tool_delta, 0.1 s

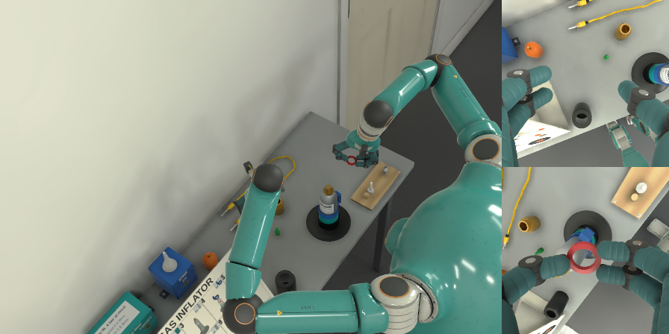R 140 1390 1042, -24 96 11, 96 26 -12, 22, tips 0 -22 130, 12 18 131, -12 17 131. L -122 1314 870, -18 92 34, 89 1 46, 62, tips 0 40 146, 12 -39 147, -12 -39 147. Base. Camera 1637, -9 80 60, 99 11 0

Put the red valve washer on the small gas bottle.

R455471523486494492485t500504498i500496499m500497499 L500500500500500500501t500500500i500499500m500500500
